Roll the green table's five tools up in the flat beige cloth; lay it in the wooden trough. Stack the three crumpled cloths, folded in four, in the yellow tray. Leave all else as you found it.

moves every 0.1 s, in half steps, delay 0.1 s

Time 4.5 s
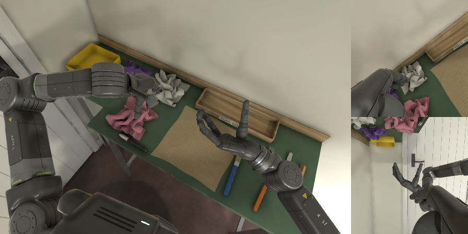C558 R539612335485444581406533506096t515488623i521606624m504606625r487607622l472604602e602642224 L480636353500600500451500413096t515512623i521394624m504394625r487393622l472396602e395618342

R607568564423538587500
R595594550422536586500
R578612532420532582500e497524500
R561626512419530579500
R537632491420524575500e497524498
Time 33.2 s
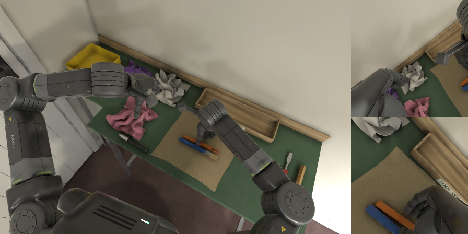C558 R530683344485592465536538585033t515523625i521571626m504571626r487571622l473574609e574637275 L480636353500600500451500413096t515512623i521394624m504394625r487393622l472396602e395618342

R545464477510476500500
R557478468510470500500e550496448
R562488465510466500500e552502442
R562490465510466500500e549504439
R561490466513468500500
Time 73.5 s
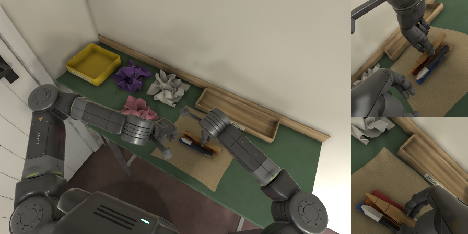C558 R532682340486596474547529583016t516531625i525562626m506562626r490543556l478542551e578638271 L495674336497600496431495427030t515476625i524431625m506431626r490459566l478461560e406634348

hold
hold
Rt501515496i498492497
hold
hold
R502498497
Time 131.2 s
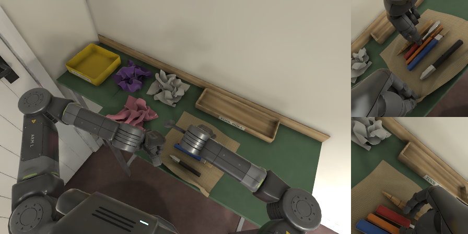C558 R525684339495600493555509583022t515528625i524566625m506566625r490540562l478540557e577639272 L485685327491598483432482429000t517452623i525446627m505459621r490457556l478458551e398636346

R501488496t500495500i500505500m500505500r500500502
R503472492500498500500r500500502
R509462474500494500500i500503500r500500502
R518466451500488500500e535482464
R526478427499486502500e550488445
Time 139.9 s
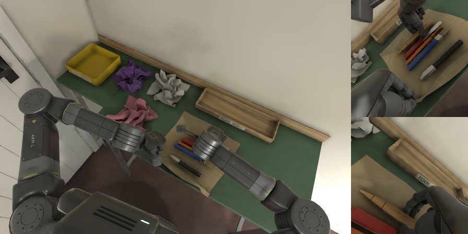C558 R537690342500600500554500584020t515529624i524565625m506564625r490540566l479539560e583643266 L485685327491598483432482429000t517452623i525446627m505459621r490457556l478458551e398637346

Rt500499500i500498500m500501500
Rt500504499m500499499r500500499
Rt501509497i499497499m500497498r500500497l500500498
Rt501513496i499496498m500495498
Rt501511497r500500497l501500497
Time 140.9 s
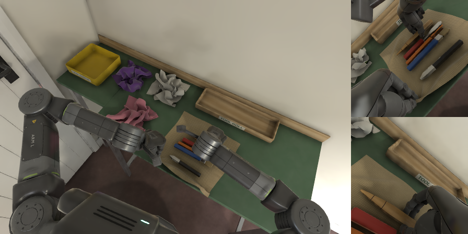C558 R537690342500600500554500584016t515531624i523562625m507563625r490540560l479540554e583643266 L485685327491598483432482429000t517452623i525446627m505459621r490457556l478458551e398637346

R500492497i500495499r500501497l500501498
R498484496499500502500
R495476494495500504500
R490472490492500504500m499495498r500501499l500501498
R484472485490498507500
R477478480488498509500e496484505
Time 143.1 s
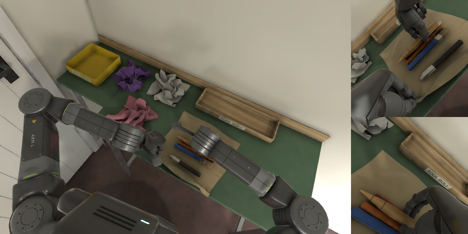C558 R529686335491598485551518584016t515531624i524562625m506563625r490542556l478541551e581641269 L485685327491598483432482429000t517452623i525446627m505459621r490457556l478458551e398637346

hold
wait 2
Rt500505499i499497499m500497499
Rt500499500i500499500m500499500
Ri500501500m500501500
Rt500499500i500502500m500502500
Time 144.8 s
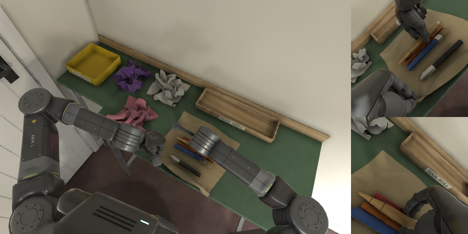C558 R529686335491598485551518584023t515528624i524567626m506566625r490542556l478541551e581640268 L485685327491598483432482429000t517452623i525446627m505459621r490457556l478458551e398637346

R508458473503494500500r500499502l500499501
R512464449503490500500t500499500i499500500m500501500r501497503l501498505
R517474428503486500500i499500500r500499506l500499504
R519484416503486500500r500499504l500499503e548494434
R518492413504484501500r500500503l500500502e545496428
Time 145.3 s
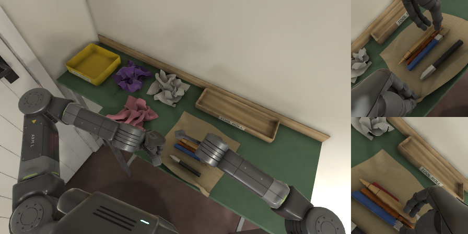C558 R532678322493599487543515589024t515527624i524567626m506567625r490540561l478540555e588638259 L485685327491598483432482429000t517452623i525446627m505459621r490457556l478458551e398637346

R517496412504486501500r500500502
R506508419502488501500r500500502l501500502
R497518428500490500500r500500502
R493520447499492502500r500500502l500500502
R494516465r500500502l500500502
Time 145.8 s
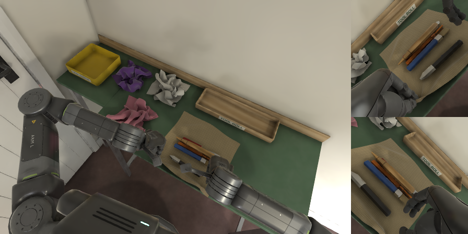C558 R534681303493599488534513593024t515527624i524567626m506567625r490540564l479539557e596640244 L485685327491598483432482429000t517452623i525446627m505459621r490457556l478458551e398637346

R496506482r500500502
hold
Rl501500501
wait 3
R494500495501500498500
R486502492504502498500
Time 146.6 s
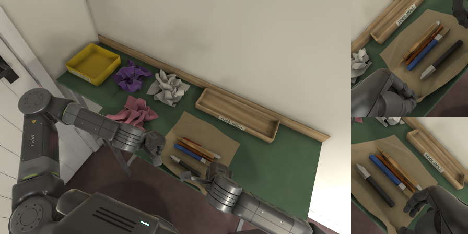C558 R533682301493599488533514593024t515527624i524567626m506567625r490540566l479539560e596640244 L485685327491598484432482429000t517452623i525446627m505459621r490457556l478458551e398637346

R477506487505504496500
R474510485506504495500
R475514486506502495500
R483520489506502495500
R489524491505502496500
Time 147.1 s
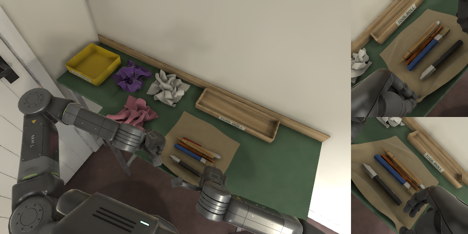C558 R529684299496600492536509593024t515527624i524567626m506567625r490540566l479539560e595641248 L485685327491598484432482429000t517452623i525446627m505459621r490457556l478458551e398637346

R492526494507502498500
R495520496
R498514496504500498500
R500506497
hold
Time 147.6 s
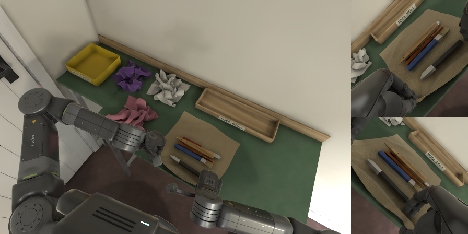C558 R527690298498600497537503593024t515527624i524567626m506567625r490540566l479539560e593646250 L485685327491598484432482429000t517452623i525446627m505459621r490457556l478458551e398637346

hold
hold
Rt500505500i500494500m500495500
hold
Ri500494500m500495500
Rt500504500i500494500m500495500
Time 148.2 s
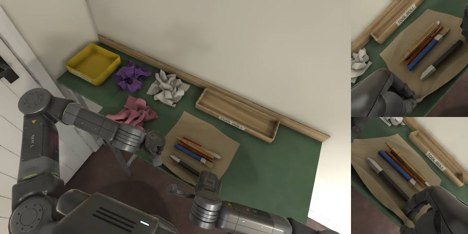C558 R527690298498600497537503593015t515532624i524561626m506562625r490540566l479539560e593646250 L485685327491598484432482429000t517452623i525446627m505459621r490457556l478458551e398637346

Rt500504500i500494500m500495500
Rt500504500i500494500m500495500
Rt500504500i500493499m500495500
Rt500504500i500493499m500495500
Rt500504500i500494499m500495500
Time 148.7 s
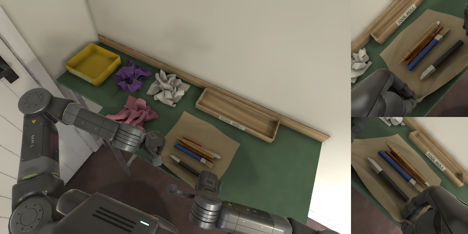C558 R527690298498600497537503593003t515536624i524553626m506555625r490540566l479539560e593646250 L485685327491598484432482429000t517452623i525446627m505459621r490457556l478458551e398637346

Rt500504500i500495499m500495500
Rt500505500i500496499m500495500
Rt500506500m500495500
Rt500507499
Ri498498499m500496498
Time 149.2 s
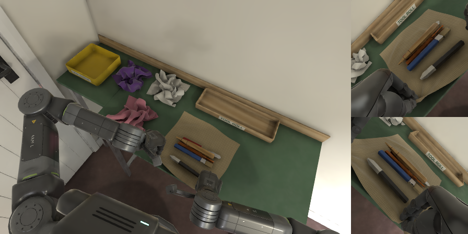C558 R527690298498600497537503593000t515539626i525550625m507550627r490540566l479539560e593646250 L485685327491598484432482429000t517452623i525446627m505459621r490457556l478458551e398637346

Rt501515495i497494498m499492496r500500498l500500498
Rt502522491i496491496m498489493r500500497
Rt503524490i496489496m498488493l500500497
Rr500500497
Rr500500497l501501498
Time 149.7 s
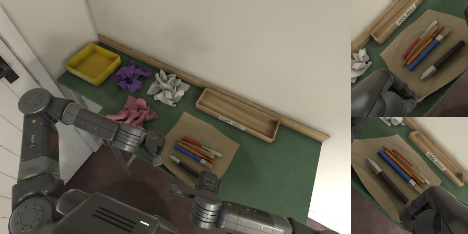C558 R527690298498600497537503593000t514541625i523550626m502548625r490540563l479539557e593646250 L485685327491598484432482429000t517452623i525446627m505459621r490457556l478458551e398637346

Rr500500497l501501498
Rr500500497l501501498
Rr500500497l500500498
Rl500500498
Rr500501497l500500498
Rl500501498
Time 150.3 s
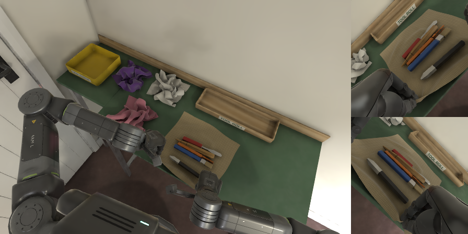C558 R527690298498600497537503593000t514541625i523550626m502548625r490540558l479540553e593646250 L485685327491598484432482429000t517452623i525446627m505459621r490457556l478458551e398637346

hold
Rr499501499l500501499
hold
Rr499502499
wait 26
R502492501496498502500e502486497 L501496498
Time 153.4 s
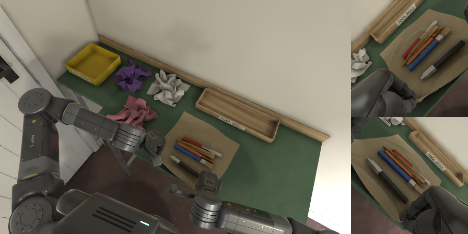C558 R527690298498600497537503593000t514541625i523550626m502548625r490543556l478542551e593646250 L485685327491598484432482429000t517452623i525446627m505459621r490457556l478458551e398637346

R504484505494498505500 L502492501499500502500
R506472509490496507500 L503488502
R509466512486496509500 L505486504499500502500
R511464516486496509500 L505484506497500500500
R512466517486494509500 L507482510496500502500
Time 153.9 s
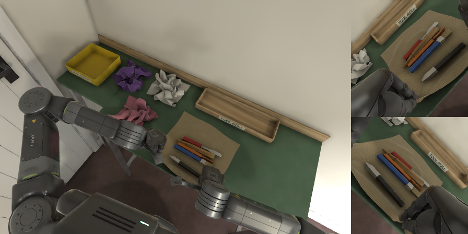C558 R529684301493599487534515593000t514541625i523550626m502548625r490543556l478542551e595641248 L486682328490598482432480429000t517452623i525446627m505459621r490457556l478458551e399635346

R514468521488494509500 L509480514493502502500
R515470524488494509500 L512478517492502504500
R516472525490494507500 L514478518492502504500
R518474526491494508500 L514478521492502504500
R519480527491496508500 L516482525492500504500
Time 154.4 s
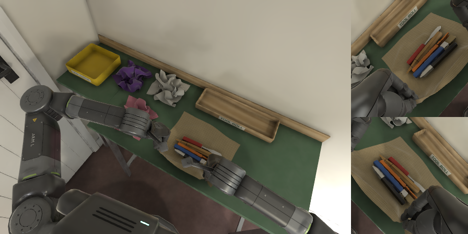C558 R532677307487596477527526593000t514541625i523550626m502548625r490543556l478542551e595638247 L489677333487596476432473432000t517452623i525446627m505459621r490457556l478458551e402634347

R520484530490496507500 L518484526491500506500
R520486530490496507500 L519486527490500507500
R520488530490496507500 L518488529490500507500
R520494530490498507500 L518494529490500507500
R520500530490498507500 L518500529490500507500
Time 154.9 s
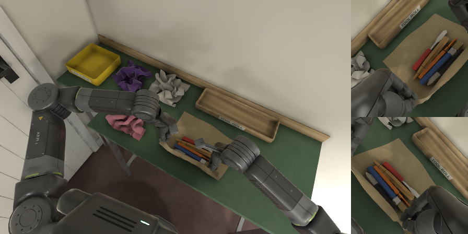C558 R537674314481592467522537590000t514541625i523550626m502548625r490543556l478542551e593638250 L494675340482593467434463435000t516452623i525446627m505459621r490457556l478458551e408633348

R521504531490500507500 L520506530488500506500
R520508533487500507500 L520510530487500507500e529500505
R520512533487500507500e486502525 L518512529487500507500
R520514530487500507500e486502525 L518514529487500507500
R518518526490500507500e487506520 L516518525490500507500
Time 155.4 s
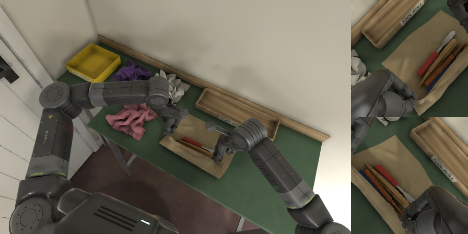C558 R542677323475587457519548586000t514541625i523550626m502548625r490543556l478542551e590639256 L498677347476587456436452440000t516452623i525446627m505460621r490457556l478458551e416634349

R515524524490500507500 L515524524490500507500
R515526524491500506500 L513524523490500507500
R514528521491500506500 L513528520490500507500
R511528519492500504500 L511526519492500504500
R511526516492500504500 L509524514493500502500
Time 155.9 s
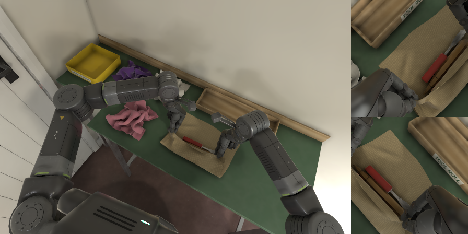C558 R546684328471581449516557581000t514541625i523550626m502548625r490543556l478542551e587642261 L502684353471581448439443445000t516452623i525446627m505460621r490457556l478458551e423637349

R507520510 L507518510496500502500
R505512506 L504512505
R502506501500500500500 L502504501499500502500
R500500500
hold
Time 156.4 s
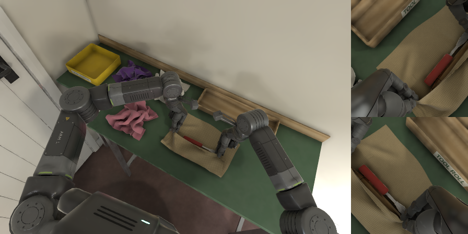C558 R547687330470579447515559579000t514541625i523550626m502548625r490543556l478542551e586643263 L503687355470579446440440447000t516452623i525446627m505460621r490457556l478458551e425639349

L498498499
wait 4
R497498498
hold
R498498499
hold
hold
R500494500 L500494500
R502488501 L502490504
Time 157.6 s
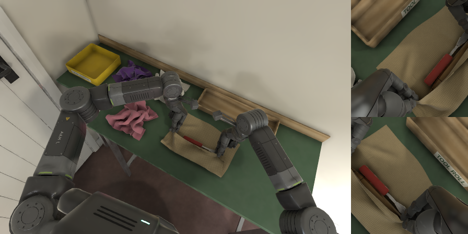C558 R547687330470579447515559579000t514541625i523550626m502548625r490543556l478542551e585644263 L503687355470579446440440447000t516452623i525446627m505460621r490457556l478458551e426639349

R505482504 L504484505
R506482505 L504482508
R508484509 L504484508
R508488509 L506488512
R509496512 L507496513
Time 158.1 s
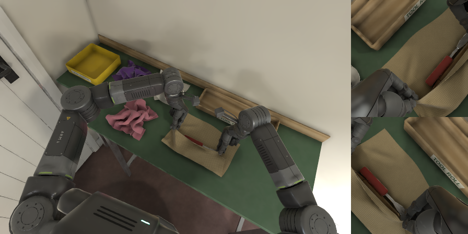C558 R548684332470579447515559579000t514541625i523550626m502548625r490543556l478542551e584642264 L504684357470579446440440447000t516452623i525446627m505460621r490457556l478458551e428637349

R507502513 L507502513
R507508513 L507508513
R507512510500500500500 L506510512
R507514508 L506512509
R505514506 L505514506
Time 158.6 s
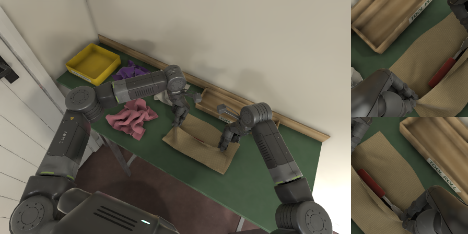C558 R551686336470579447515559579000t514541625i523550626m502548625r490543556l478542551e583643266 L506686361470579446440440447000t516452623i525446627m505460621r490457556l478458551e431638349

R502510504 L503512502
R500506503 L502508501
R500502500
hold
hold
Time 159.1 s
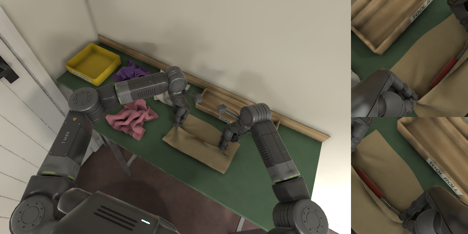C558 R551688337470579447515559579000t514541625i523550626m502548625r490543556l478542551e582643267 L507688362470579446440440447000t516452623i525446627m505460621r490457556l478458551e432639349

hold
Rt503519492i498491496m503492495 Lt501487494i496513495m500500499
Rt502507496i501503500m504501498r500499502l501499503 Lt500500498i499502499m501491502r500502503l500500502
Rt501493499i501510500m503511499r500498505l501497505 Lt499514501i500495499m501482504r500501505l501503505
Rt501488500i500514500m502515500r500498509l500498505 Lt499520502i499489500m501478505r500502506l501502505
Rt500486501i499509498m501515501l500499503 Lt498523502i499487499m501481505l500501503
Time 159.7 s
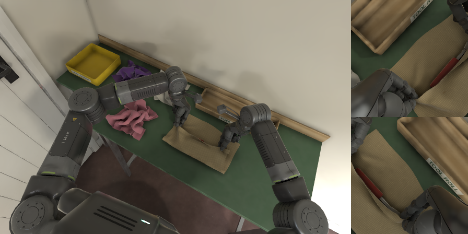C558 R551688337470579447515559579005t515537624i524557626m506557624r490540561l479539556e582643267 L507688362470579446440440447001t516460623i525442626m506447623r490459561l479461555e432639349

Rt500491501i500508499m501508501l500500502 Li499492499m501489502r500500502l500500502
Rt500498500r500500502 Lt500504500i500499499r500500502l500500502
Rm500499500l501500502 Lt500499500r500500502
Li500502500m500498500r500500502l500500502
Rl500500502 Lm500498500r500500502
Rl500500501 Lm500497500
Ll501500501
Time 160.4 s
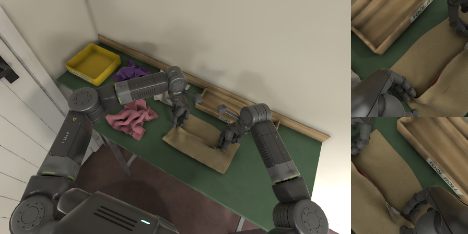C558 R551688337470579447515559579020t515529624i524565625m506564625r490540566l478539559e582643267 L507688362470579446440440447021t515471624i524436625m507436624r490459565l479461559e432639349

Lm499497501
Rt500497500i500503500m500503500 L498498499501500498500t500503500i500496500m499494501
R502498501504500498500t500494500i500506500m500506500 L502498501505500496500t500505500i500494500m499490501
R505496504509500494500 L505498504509500494500t500505500m500489501
R511496506517500491500 L507498508517500491500m500490501
R512496507523500487500m500503500 L510498510521500489500m500491501
R514494508524500485500m500501500e519492475 L511496511524500485500m500493502
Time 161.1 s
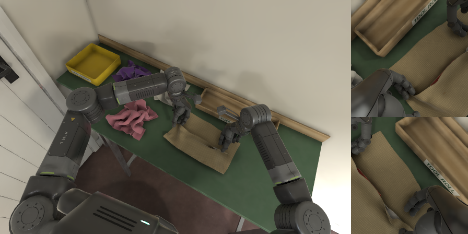C558 R553688338474584453518552584031t515524624i524570625m506570625r490540566l478539559e584643264 L508688364474585453437448442032t515476624i524430625m506430624r490459566l479461560e429639349

R512494507524500485500 L513496510524498485500
R512492507525500487500 L513494510525500487500m501496502e482492501
R512492504525500487500 L516494509525500487500m501498501e484492501
R513492503525500487500 L517492508525500484500m501500500e484494501
R512492501525500487500 L515490507525500484500m500504499
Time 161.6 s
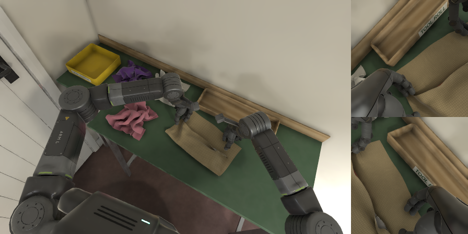C558 R557687341484595473523530593032t515523624i524571625m506571625r490540566l478539559e589642258 L512687367484595473432469433035t515477624i524430625m507424627r490459566l479461560e424638350

R510490500524500485500 L514488508525500487500m500505499
R508490499524500485500 L515490507525500487500m500505499
R507490498523500487500 L515490507523500487500
R505490496521500489500 L514490505520500487500
R505490496517500491500 L509490504516500489500
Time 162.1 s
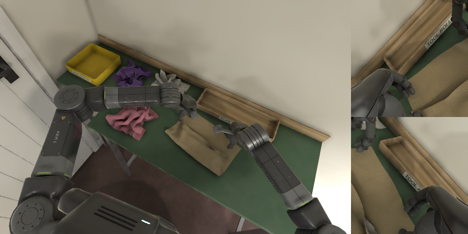C558 R560685342496600493525508597032t515523624i524571625m506571625r490540566l478539559e593643251 L516685370496600493430492429032t515477624i524430625m507430625r490459566l479461560e421638350

R502494497510500493500 L506494502510500493500
R501496498505500496500 L503496500505500496500
hold
hold
hold
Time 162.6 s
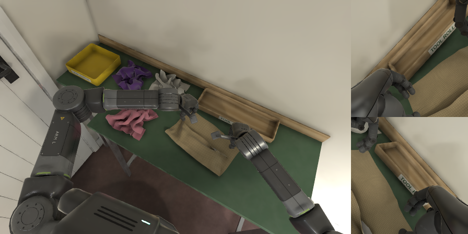C558 R561684342500600500525500597032t515523624i524571625m506571625r490540566l478539559e594644249 L518685371500600500430500429032t515477624i524430625m507430625r490459566l479461560e421638350

L490496493
L484494488503500500500
L478490483504500498500
L476488482505500496500
L481484485509500494500
L487482490512500494500
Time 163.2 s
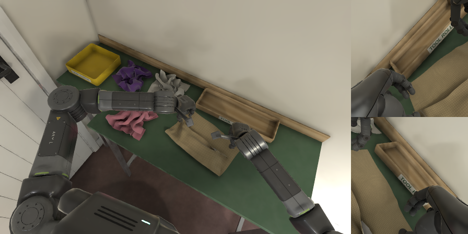C558 R561684342500600500525500597032t515523624i524571625m506571625r490540566l478539559e594644249 L514683368502600503430503429032t515477624i524430625m507430625r490459566l479461560e415638349

L493484492509500494500
L495490494505500496500
hold
hold
hold
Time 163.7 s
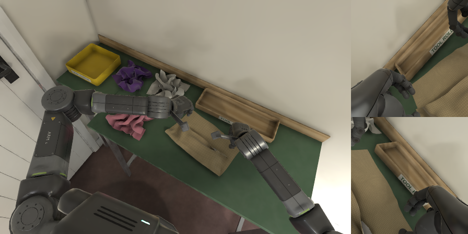C558 R561684342500600500525500597032t515523624i524571625m506571625r490540566l478539559e594644249 L513681367505599509430510429032t515477624i524430625m507430625r490459566l479461560e413638349

R498496493500504500500t500502500m500499500 L500498497495500504500t500506500i500495500m500494500
R494492488499508502500t500506499i500498500m500497499r500500499l501500499 L501498496490502507500
R492488481496510502500t500501500i500501500m500499500r501500500l501500500 L503498492479506511500t500505500e519486502
R488484476493514502500t500499500i500499500 L504500491473508515500i500498500
R487484475493516502500r500500501l500500501 L504502491469508517500
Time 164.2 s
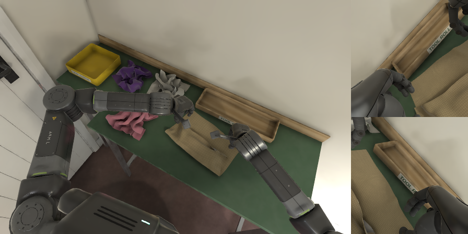C558 R560683340499600499529501596027t515527624i524570625m506569625r490540566l479539559e594643249 L513681366501600501429501430042t515482624i524425626m507424625r490459566l479461560e415636349

R485486473493516502500e499484502 L503504490469510517500
R481492465493518502500 L500508490471508515500
R479498459493520502500 L499512489475504513500
R479506461493518502500 L497514490480502510500
R485506471494514501500 L496510492487500507500
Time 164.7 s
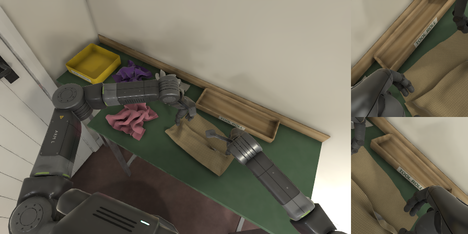C558 R555682331496600493545508589030t515524624i524569625m506569625r490540566l479539560e594640249 L513683363486596474426472438043t515482624i524424626m507424625r490459566l479461560e423636349

R489504484497508500500 L496506495
R495500494
hold
hold
R498504499 L500502500
R498514499 L500506500
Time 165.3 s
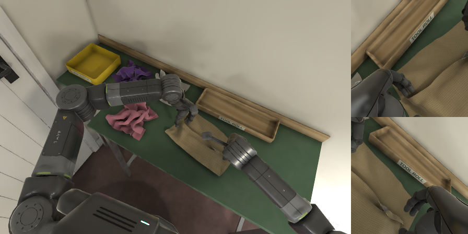C558 R554683329495600491549510586030t515524624i524569625m506569625r490540566l479539560e594641250 L512685362484594470427468440043t515482624i524424626m507424625r490459566l479461560e424637349

R498524499 L498510499
R500526497 L498510499
R500520497 L498508499
R498514499 L498506499
hold
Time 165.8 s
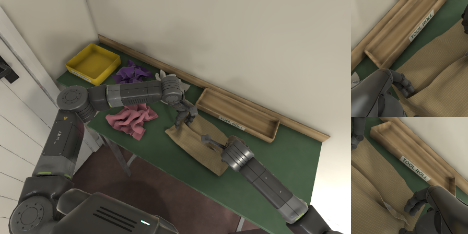C558 R554688329495599491549510586030t515524624i524569625m506569625r490540567l479539560e594644249 L513687362484594470427468440043t515482624i524424626m507424625r490459566l479461560e424638349

hold
hold
R494498501
R490498503
R490498503
